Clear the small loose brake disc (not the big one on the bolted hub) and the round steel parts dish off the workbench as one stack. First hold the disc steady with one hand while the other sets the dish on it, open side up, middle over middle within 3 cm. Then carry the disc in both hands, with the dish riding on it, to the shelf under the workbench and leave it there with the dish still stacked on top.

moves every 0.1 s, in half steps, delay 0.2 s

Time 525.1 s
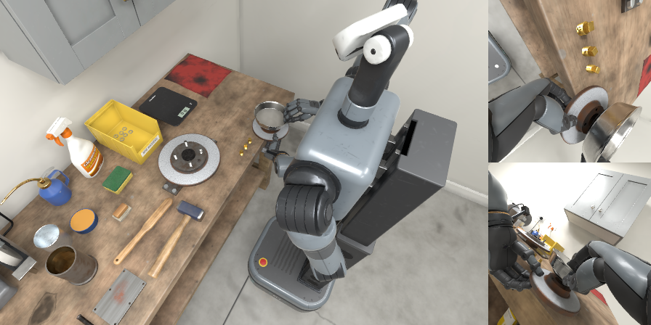C557 R542719443428570499430428499000t517541623i524557625m506553625r487556621e618620466 L527732429515500599537407494007t517463623i525437624m506444625r487447621e556702296

Rt500499500i500501500m500501500r500502500
Rt500500499i500502500m500502500r500502500 Lt500492497m500505498
Rt500500499i500502500m500502500r500502500
Rt500496500i500505500m500507500r500505500
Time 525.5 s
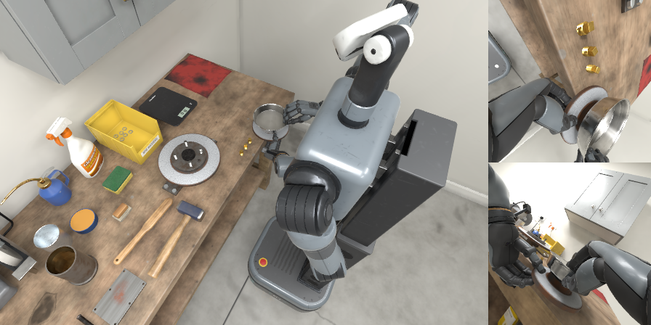C557 R542720443428570499430428498002t517538623i525558625m506554625r486558622e619622466 L527732429516500599537407494007t517463623i525437624m506444625r487447621e556702296

Rt500489500i501509500m500512500r499508499
Ri501506500
Rt500494501m500505500
Rr500501500
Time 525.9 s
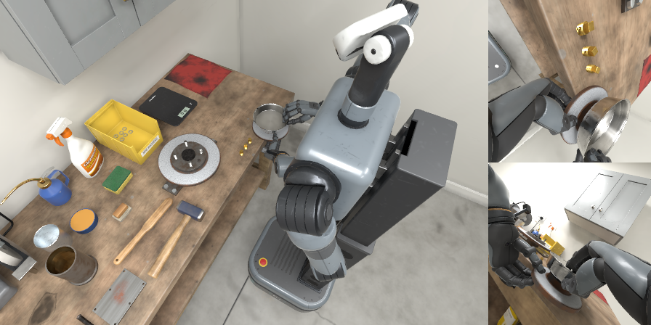C557 R542720443428570499431428498013t517533623i525564625m506561625r486563621e619622466 L527732429516500599537407494006t517463623i525437624m506444625r487447621e556702296

hold
R503494500t500501500i500499500
R516476499497500500500
R531456501493500498500
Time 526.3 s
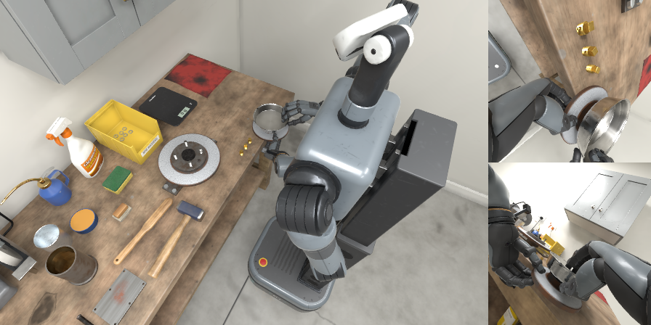C557 R542720444428569499431428498024t517527624i525567625m506566625r486567621e619622466 L527732429515500599537407494006t517463623i525437624m506444625r487447621e556702296

R545454504476504495500
R552464509456508489500
R548482510445510488500
R541498508441510487500
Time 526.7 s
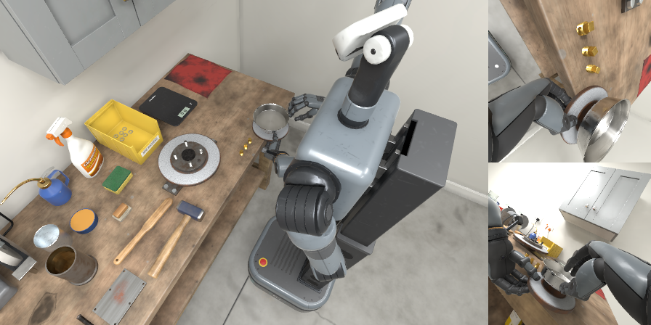C557 R550712444430571491428431509023t517527624i525566625m506566625r486567621e610612467 L527732429516500599537407494006t517463623i525437624m506444625r487447621e556702296

R534508510441510487500
R528512512441508487500
R522512512441508487500
R518514510441510487500
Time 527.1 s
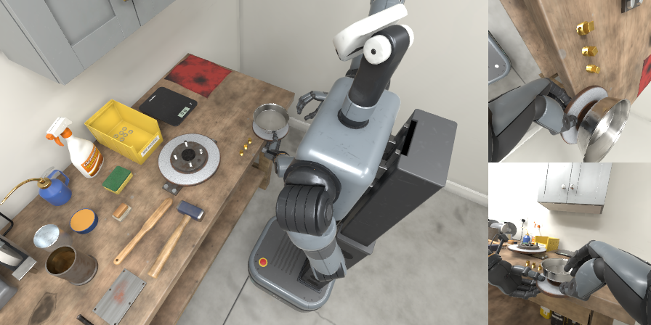C557 R558711445435570468424447537023t517527624i525566625m506566625r486567621e605607467 L527732429515500599537407494006t517463623i525437624m506444625r487447621e556702296

R514516512442512488500
R509518513444510487500
R505520514442512485500
R501520513444516484500
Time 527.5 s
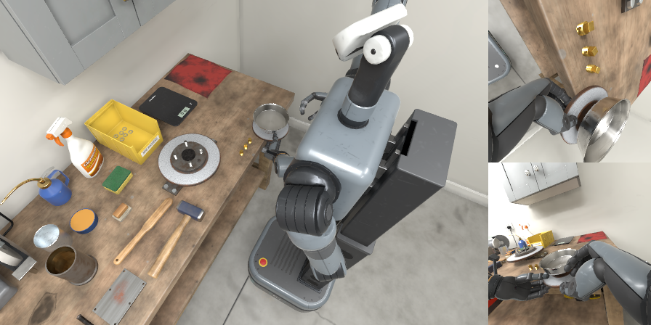C557 R562715447438554442424480562023t517527624i525566625m506566625r486567621e607609468 L527732429516500599537407494006t517463623i525437624m506444625r487447621e556702296

R500522514445518483500
R497524514445520483500
R492526515447524481500
R490526515448524480500
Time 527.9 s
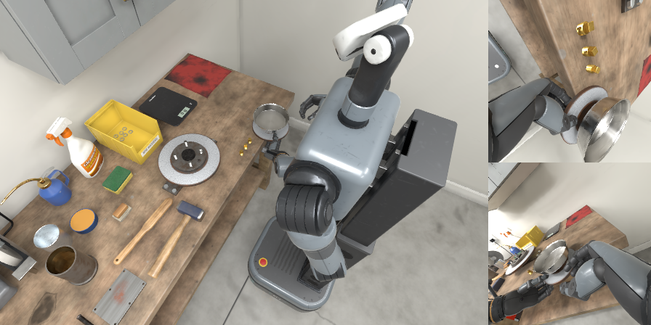C557 R562719450436534431432518571023t517527624i525566625m506566625r486567621e612613467 L527732429516500599537407494006t517463623i525437624m506444625r487447621e556702296

R488528514448524480500
R485528514448524480500
R483528514448524480500
R480528511450524479500
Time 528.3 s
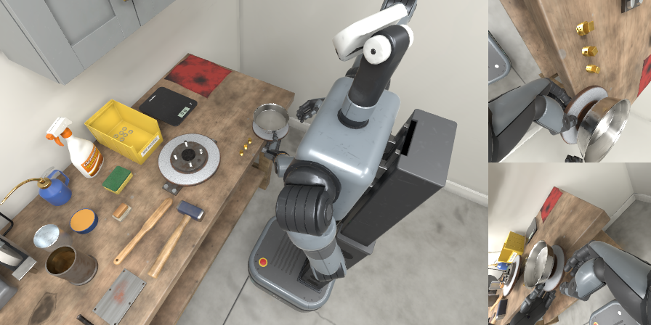C557 R560724453427516433450555567023t517527624i525566625m506566625r486567621e616617467 L527732429516500599537407494006t517463623i525437624m506444625r487447621e556702296

R477528511450526479500
R477528511451524480500
R480524508458520485500e519520494
R486516505469516488500
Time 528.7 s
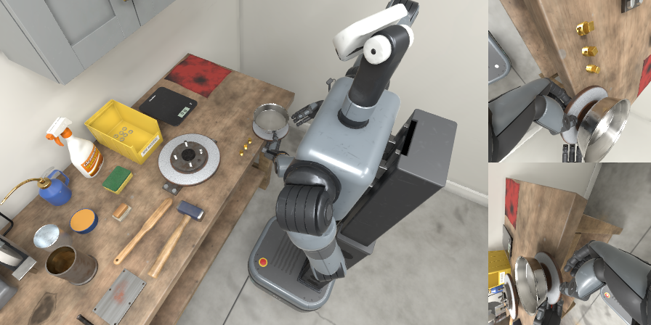C557 R555730456417504444472583548023t517527624i525566625m506566625r486567621e619621466 L527732429516500599537407494006t517463623i525437624m506444625r487447621e556702296

R494508503485508492500
R497502500494502497500
hold
hold
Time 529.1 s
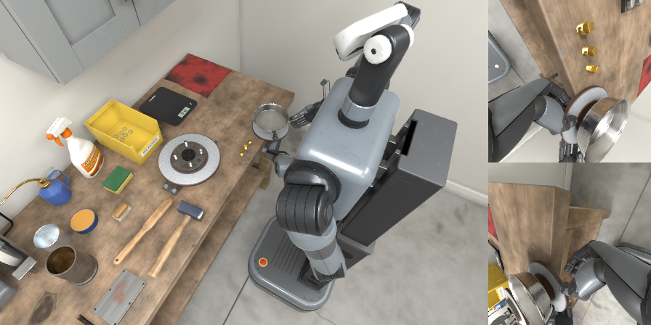C557 R552733458413500451482593533023t517527624i525566625m506566625r486567621e621625465 L527732429515500599537407494006t517463623i525437624m506444625r487447621e556701296

R487500498
R472500493
R462498486
R459498483
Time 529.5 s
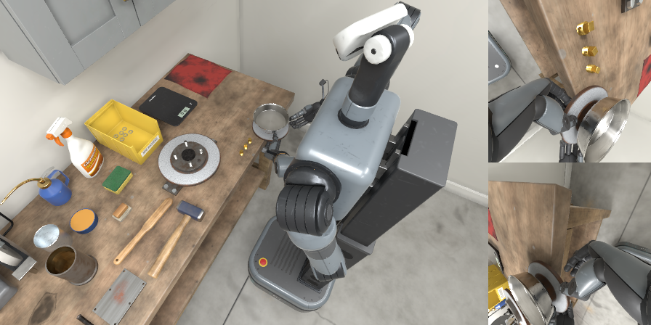C557 R550733457413500451482593532023t517527624i525566625m506566625r486567621e622625465 L527732429515500599537407494006t517463623i525437624m506444625r487447621e556701296

R465500483
R476500487t500504500i500496500m500496500r500498500
R490498493t500506500i499494500m500494500r500495500
R497496497t500506500i499493500m500494500
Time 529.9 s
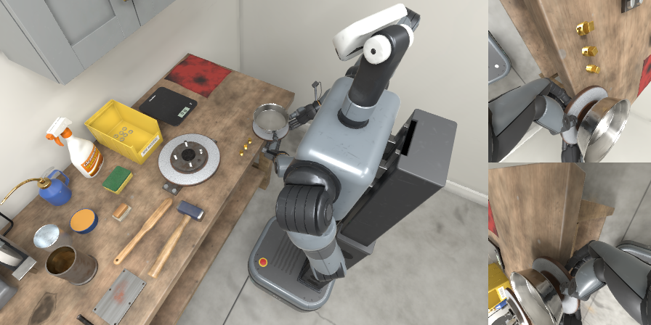C557 R542733454413500451482593533022t517527624i525566625m506566625r486567621e623628465 L527732429515500599537407494006t517463623i525437624m506444625r487447621e556701296

Rt500506499i499493499m500494499r500495500
Rt500506499i500498499m500494499r500495500
Rt500501500m500494500r500495500
Rm500495500r500495500
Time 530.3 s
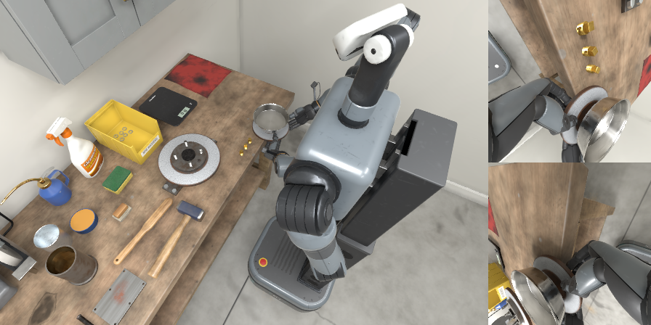C557 R541733454413500451482593533011t517533624i525561626m506559625r486562621e623628465 L527732429515500599537407494006t517463623i525437624m506444625r487447621e556701296

Rt500502499m500498500r500495500 Lt501490497i499508498m500506497
R500498500501500501500t500510497i499493498m500499499r500495500 L501496499501500501500t502481493i499513496m500508496
R500494500501500504500t502520493i499488496m500497497 L501494499503500506500t502476490i499516495m500510495
R500492500505500509500t503528489i499483494m500493496 L500490500505500509500
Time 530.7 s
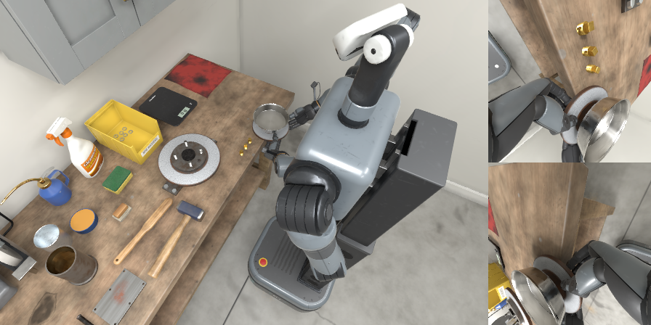C557 R541733454413500451482593533008t517533624i525562625m506554625r487555621e622628465 L527732429516500599537407494006t517463623i525437624m506444624r487447621e556701296

R500488500508500512500t503527489i498481493m500492496 L499486499508500512500i499517494
R500484500507500513500t503525489i498480492 L499480499508500512500e507496496
R500482500505500511500t502524489i498479492 L500478497507500510500i498519493e504496496
R499486499i498479492m500492496 L500482497505500509500e503496497
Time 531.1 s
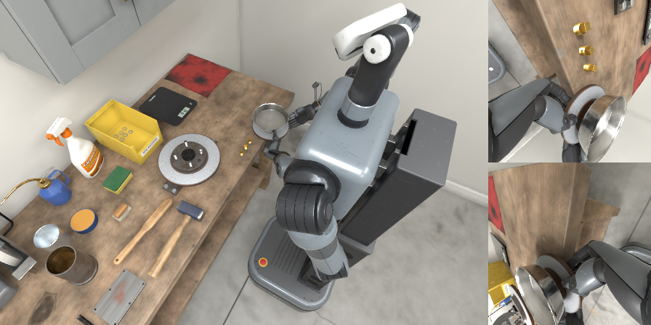C557 R541731454413497451477591536005t518538623i525563626m506555624r487552621e623629464 L528731430516498599542410492005t518462623i525435625m506444624r487447621e557701296

R499488499504500504500i498479492 L499486496i499518494
Li498519493
hold
R503494497
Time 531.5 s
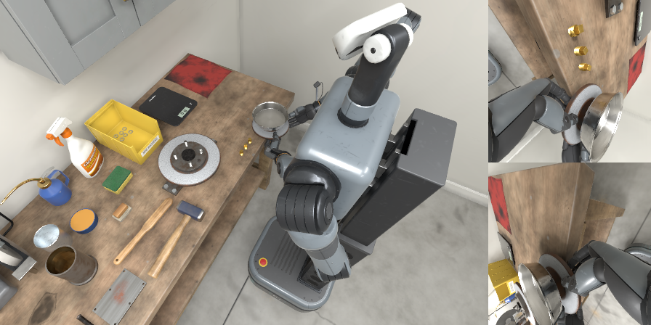C557 R541730454413495452474589537005t519538623i525564626m506555624r487552621e623628464 L528729430515497599545411490005t519462623i525435625m506445624r487447621e558700295

R510494488503502503500 L506494489503502503500
R521494475501504504500 L513494476503506503500
R531494460501508504500t499524489 L521494464503510503500
R538494450504514504500 L524494455503514503500t499478490
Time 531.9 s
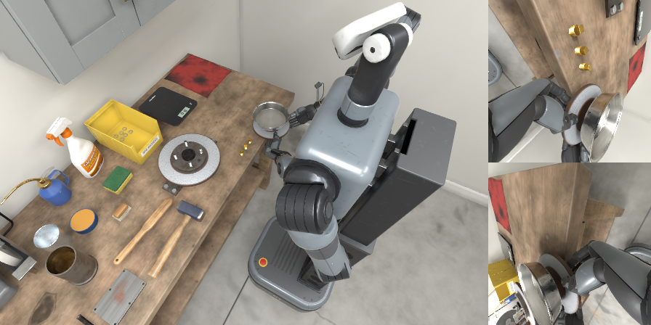C557 R542730452412495453475589538005t519538623i525564626m506555624r487552621e623628464 L528729429516497599545411490005t519462623i525435625m506445624r487447621e558700295

R541494445504518504500 L524494453503518503500
R543494443503518503500 L523494454504520502500e459498448
R543494443501520501500 L521494455504522502500e452496449
R541496442501520501500e528520480 L521494455503522503500e439496450
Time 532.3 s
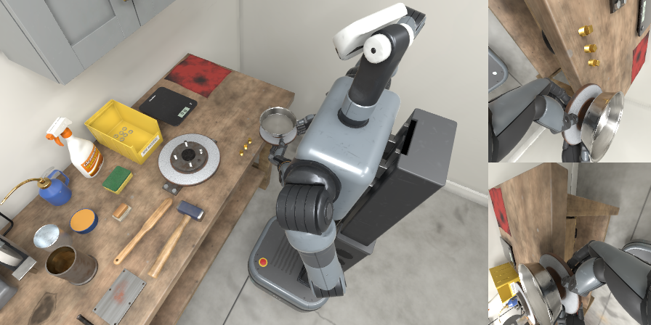C557 R550729442407494463478589541005t519538623i525564626m506555624r487552621e626627462 L534729420527497596544412485005t519462623i525435625m506445624r487447621e553700285

R540500440503520503500e532526476 L518498455503522503500
R534508437503520503500e536542471 L516508455503522503500t498478490i498520493
R520532440503518503500t498523489e544566456 L503530453503520503500
R503552442503512503500e546584443 L490550454501514501500
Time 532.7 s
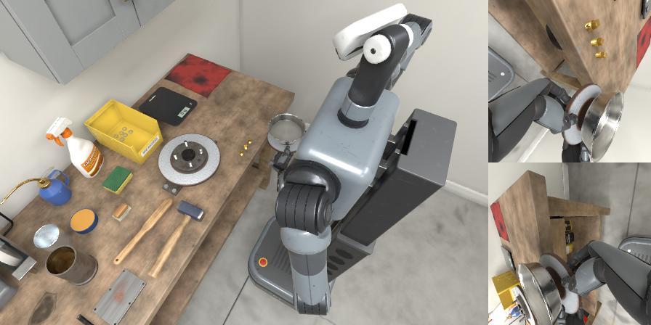C557 R558730432403495475484589543005t519538623i525564626m506555624r487552621e632631458 L539729412540496592541412478005t519462623i525435625m506445624r487447621e541699275

R493546457501506501500 L486548464501508501500
R489534474501502501500 L485534478504504502500i499519493
R486538480501502501500 L482538481503504503500
R485546478 L481544480
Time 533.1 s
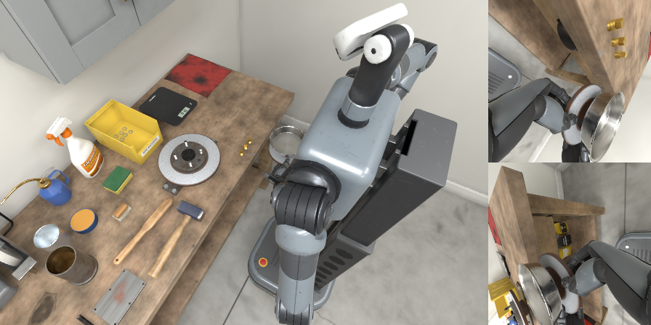C557 R560739420401494486489589545005t518537623i525564626m506555624r487552621e640645448 L538739403550496587539412474005t519462623i525435625m506445624r487447621e529696269

R489530483 L488530484501502501500
Lt497479490
L499496499
hold
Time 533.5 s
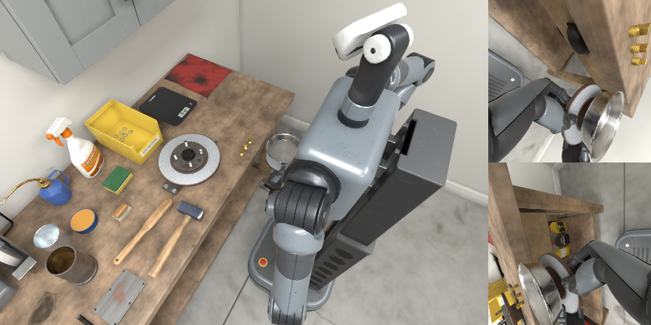C557 R557747417401494487489589545005t518537623i525564626m506555624r487552621e641655442 L536746400551496586538412473005t519461623i525435625m506445624r487447621e524696268

hold
R501500499 L499498499
R501506499e501510499 L500504497e499508499
R501512499e501518499 L500512497t497479491i498520493e499518499
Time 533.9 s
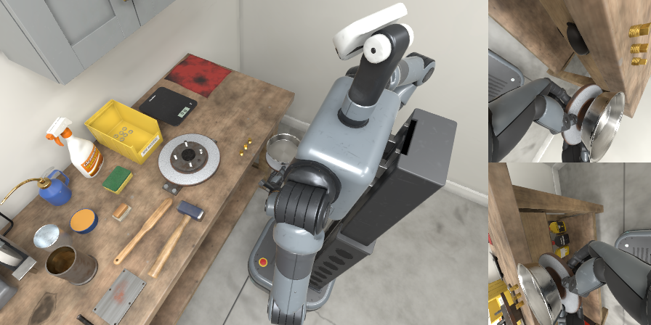C557 R557747417401494487489589545005t518537623i525564626m506555624r487552621e641655443 L536746400551496586538412474005t518462623i525435625m506445624r487447621e524696268

R501518499e500524500 L500520497e500524497
R500524500t498523490e500530500 L499524499i499519494e501528499
R500532500i498478491e500536500 L499530499i498520493e501534499
R501536499e500542500 L499536499e501538499
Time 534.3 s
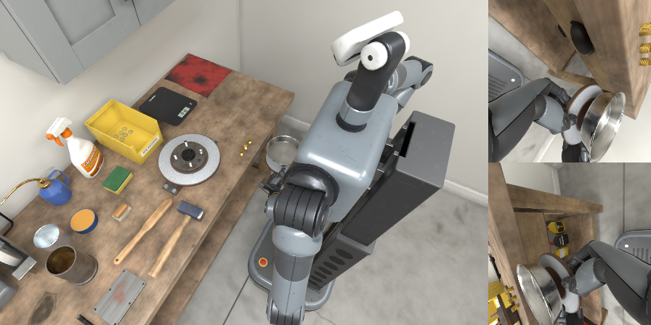C557 R557751417401494487489589545005t518537623i525564626m506555624r487552621e642658442 L536750400551496586538412473005t518462623i525435625m506445624r487447621e524699268

R501542499i498479492e500546497 L500542497e501542499
R501548499e500550494 L500546497e501544501
R500546500e499550496 L500546497e501544501
R500542500e499546499 L499542499e501542501
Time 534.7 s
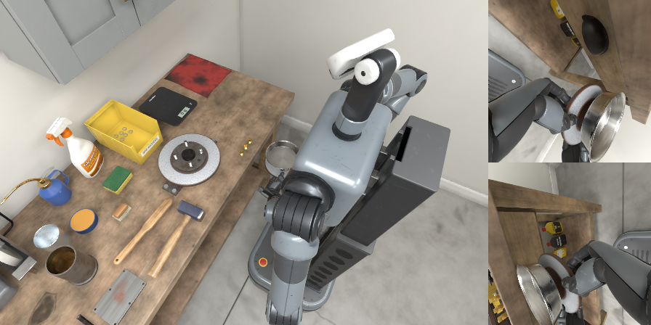C557 R557759417401494487489589545005t518537623i525563625m506555624r487552621e642667442 L536759400551496586538412473005t518462623i525435625m506445624r487447621e524708268

R500538500e500542500 L499538499e501540499
R501536499e501542499 L499536499e501540499
R501536499e501542499 L500536497e501540499
R501538499e500542500 L500536497e501540499
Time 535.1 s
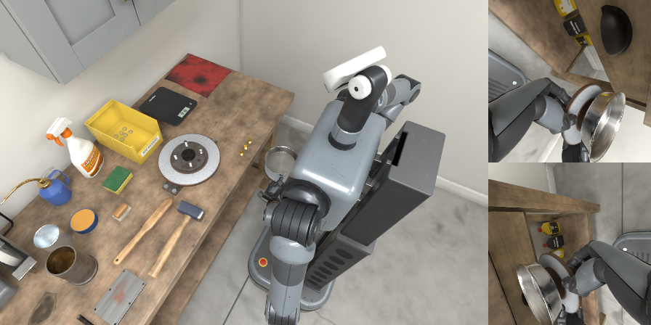C557 R557771417401494487489589545005t518537623i525564625m506555624r487552621e641677442 L535770400551496586538412473005t518462623i525435625m506445624r487447621e524717269

R501536499e500542500 L500536497e501540499
R501536499e500542500 L500536500e501540499
R500536500e500540500 L500536500e501540499
R500538500e500542497 L500538497e501540499
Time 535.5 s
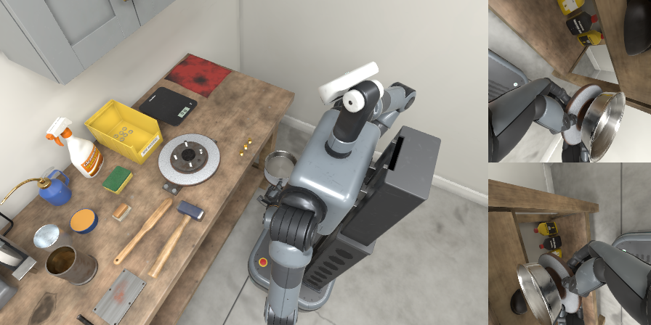C557 R557780417401494487489589545005t518537623i525564625m506555624r487552621e641686442 L535779400551496586538412473005t518462623i525435625m506445624r487447621e524726268

R501538499e501542499 L500536497e501540499
R501536499t497523490e500542500 L500536497e501540499
R500534500e500540500 L500534500e501540499
R500538500e500544497 L499538499e501540499
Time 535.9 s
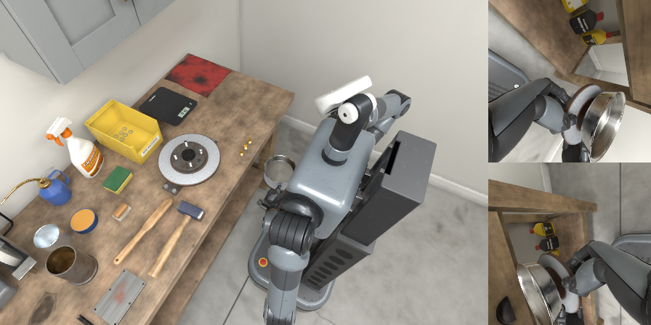C557 R557789417401494487489589545005t518537623i525564625m506555624r487552621e641695442 L536788400551496586538412473005t518462623i525435625m506445624r487447621e524735268

R501540499e500544497 L499538499e501540499
R501538499e500542500 L500536500e501540499
R500536500e500540500 L500534500e501540499
R500534500e500540500 L500534497e501540499
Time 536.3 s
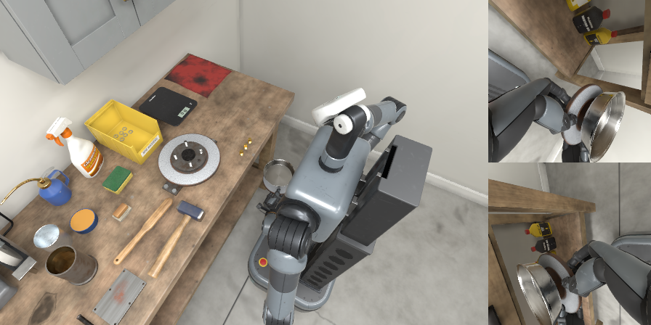C557 R557797417401494487489589545006t517537623i525564625m506555624r487552621e641704442 L535796400551496586538412473005t518462623i525435625m506445624r487447621e524744269

R501538499e501542499 L500538497e501540499
R501538499e501544499 L501538499t496479491e501540499
R501536499e500542500 L500536500e501540499
R500536500e500542500 L499536499e501540499
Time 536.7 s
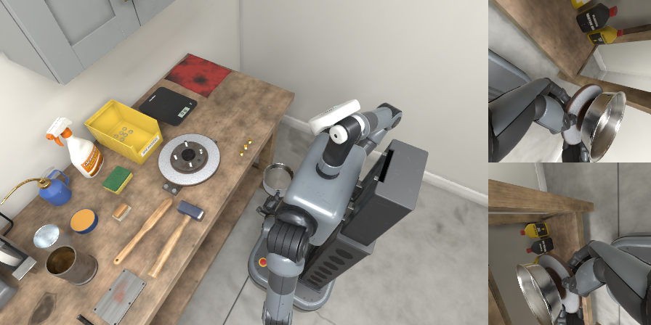C557 R557806417401494487489589545006t517537623i525563625m506555624r487552621e641713442 L536805400551496586538412473005t518462623i525435625m506445624r487447621e524753268

R500536500e501542499 L499536499e501540499
R500538500e501544499 L499538499e501540499
R501540499e500544497 L500538500e503540500
R500536500i498478491e500542500 L500536500e501540499
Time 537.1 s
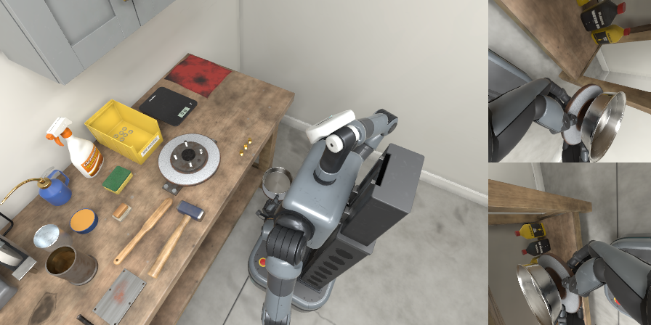C557 R557816417401494487489589545006t517537623i525563625m506555624r487552621e641722442 L535815400551496586538412473005t517462623i525435625m506445624r487447621e524762268

R500536500e500542500 L500536500e501540499
R500538500504500502500e501542499 L500536497e503540497
R501536499e501542499 L500536497e503540497
R501536499e500540500 L500536500e503540497
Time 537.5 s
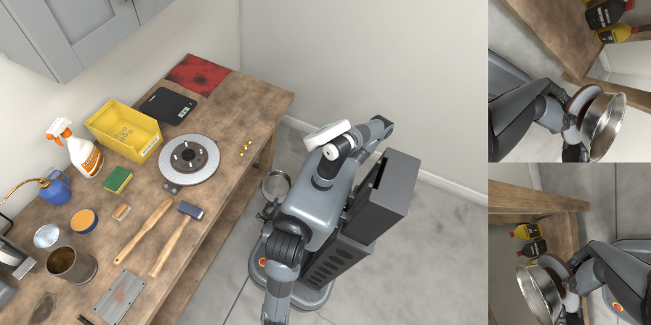C557 R557825417401494487489589545005t517537623i525563625m506555624r487552621e641731442 L535824400551496586538412473005t517462623i525435625m506444624r487447621e524771269

R501538499e500540500 L500536500e501540499
R500538500e501542499 L499536499e501540499
R500538500e501542499 L499538499e501540499
R500538500e501542499 L499538499e501540499
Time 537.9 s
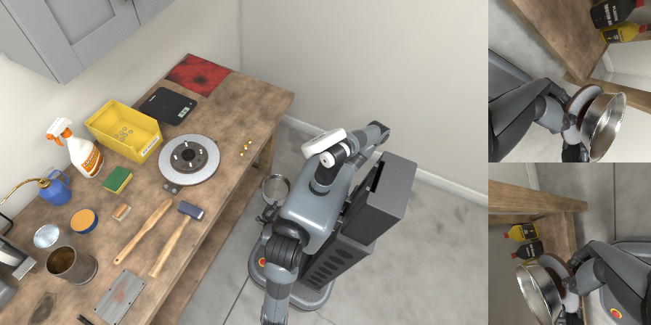C557 R557834417401494487489589545005t517537623i525563625m506555624r487552621e641740442 L536833400551496586538412473005t517462623i525435625m506444624r487447621e524780269

R500536500e500540500 L500536500e501540499
R500532500e501536501 L501530499e503538497
R501526499t497522491e501532504 L501524499e503538494
R501520499e500526503 L499518499503500503500e502530496
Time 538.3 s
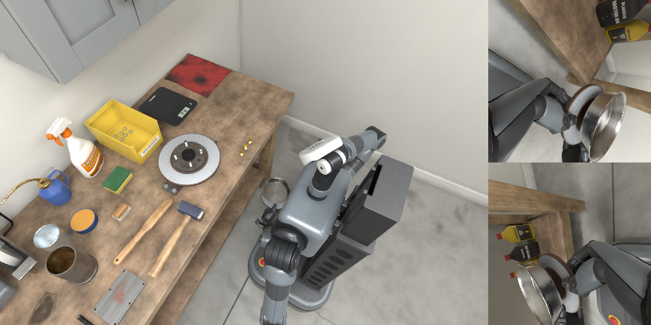C557 R557841417401494487489589545005t517537623i525563625m506555624r487552621e641749442 L535841400551496586538412473005t517462623i525435625m506444624r487447621e524789269

R500512500e501520499 L499512499e501520499
R500506500e500512497 L500506500e503510500
Le503502500
L500498500504500502500
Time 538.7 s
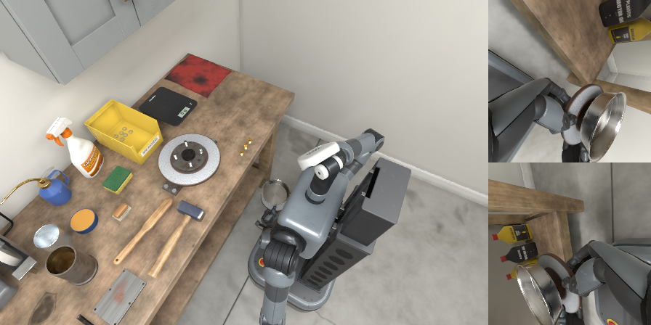C557 R557847417401494487489589545006t517537623i525563625m506555624r487552621e642754443 L535846400551497586539412473005t517462623i525435625m506444624r487447621e524796268

hold
L499498499503500503500
hold
R497500503 L499498501
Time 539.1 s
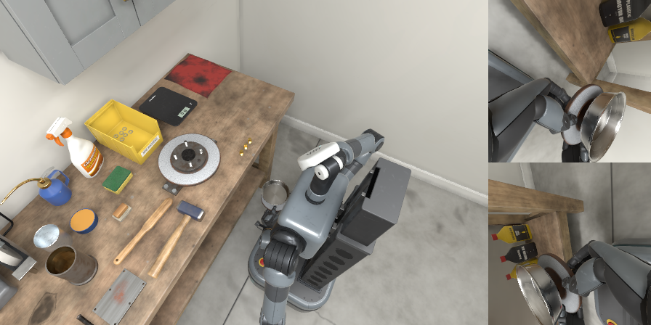C557 R557847417401494487489589545006t517537623i525563625m506555624r487552621e641755443 L536846400551496586539412473005t517462623i525435625m506444624r487447621e524796268

R488504511503496503500 L491504508503498503500
R477512522503492503500 L483510516503494503500t497480491i498521492
R465518536501490501500 L474516525501490501500
R455526545503486500500 L466524531501486501500
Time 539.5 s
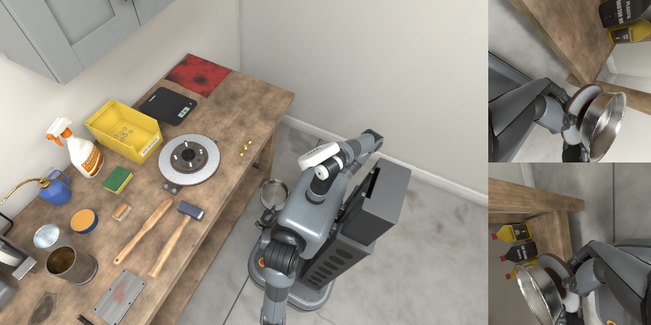C557 R556848419401494485487588545006t517537623i525563625m506555624r487552621e641755443 L534847401550496587540412473005t517462623i525435625m506444624r487447621e524797269

R443532553503482500500 L458530540501482501500i498520493
R436538560503480500500 L453536544501480501500
R434542562504480502500 L452540545503480503500
R436546557504482502500 L455546542503480503500i498521492
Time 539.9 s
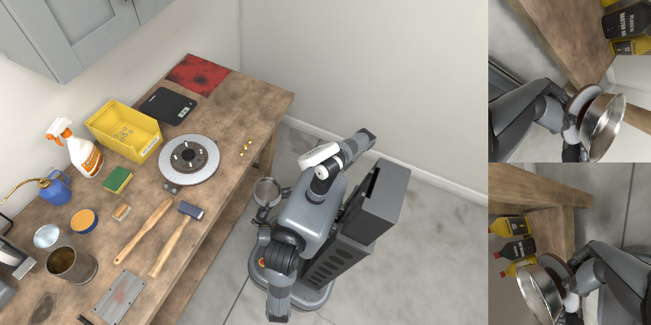C557 R545855429404494474483589543006t517537623i525563625m506555624r487552621e636759448 L526854409540496592542412478005t517462623i525435625m506444624r487447621e530801276

R442556552503482500500 L459554538501482501500
R449564545503484500500 L465562533501484501500
R458572537503486500500 L471570527500486503500
R465570527503490500500 L477568519500488503500
